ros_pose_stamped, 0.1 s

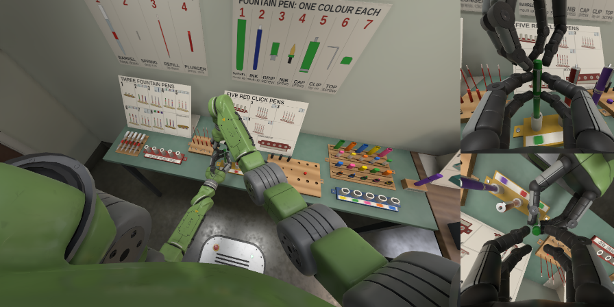R 538 146 149, 0 0 -100, -56 83 0, 22, tips 18 -18 147, 18 19 147, -18 18 146, -18 -18 146. L 518 137 102, 99 -15 -2, -15 -99 0, 10, tips 18 13 146, 18 -14 146, -18 -13 146, -18 13 146. Base. Camera 100 16 840, 51 11 -86, 22 -98 0
right_pose: {position: {x: 0.5380, y: 0.1461, z: 0.1487}, orientation: {x: 0.292, y: -0.956, z: -0.002, w: 0.000}}
right_gripper: {position: 0.0218}
right_thumb: {thumb_x: 0.0179, thumb_y: -0.0183, thumb_z: 0.1468}
right_index: {index_x: 0.0184, index_y: 0.0195, index_z: 0.1469}
right_middle: {middle_x: -0.0184, middle_y: 0.0179, middle_z: 0.1462}
right_ring: {ring_x: -0.0184, ring_y: -0.0179, ring_z: 0.1465}
left_pose: {position: {x: 0.5177, y: 0.1370, z: 0.1023}, orientation: {x: 0.711, y: -0.053, z: 0.699, w: 0.052}}
left_gripper: {position: 0.0102}
left_thumb: {thumb_x: 0.0184, thumb_y: 0.0126, thumb_z: 0.1462}
left_index: {index_x: 0.0184, index_y: -0.0136, index_z: 0.1461}
left_middle: {middle_x: -0.0184, middle_y: -0.0132, middle_z: 0.1461}
left_ring: {ring_x: -0.0184, ring_y: 0.0125, ring_z: 0.1458}
base: {forward: 0.0000, left: 0.0000, turn_left: 0.000}

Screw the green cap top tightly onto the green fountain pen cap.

right_pose: {position: {x: 0.5324, y: 0.1514, z: 0.1494}, orientation: {x: 0.507, y: -0.862, z: -0.001, w: 0.002}}
right_gripper: {position: 0.0219}
right_thumb: {thumb_x: 0.0179, thumb_y: -0.0184, thumb_z: 0.1468}
right_index: {index_x: 0.0184, index_y: 0.0194, index_z: 0.1471}
right_middle: {middle_x: -0.0184, middle_y: 0.0184, middle_z: 0.1464}
right_ring: {ring_x: -0.0184, ring_y: -0.0184, ring_z: 0.1466}
left_pose: {position: {x: 0.5178, y: 0.1370, z: 0.1023}, orientation: {x: 0.711, y: -0.053, z: 0.699, w: 0.052}}
left_gripper: {position: 0.0000}
left_thumb: {thumb_x: 0.0184, thumb_y: 0.0060, thumb_z: 0.1436}
left_index: {index_x: 0.0179, index_y: -0.0051, index_z: 0.1432}
left_middle: {middle_x: -0.0194, middle_y: -0.0037, middle_z: 0.1422}
left_ring: {ring_x: -0.0194, ring_y: 0.0020, ring_z: 0.1413}
base: {forward: 0.0000, left: 0.0001, turn_left: 0.000}
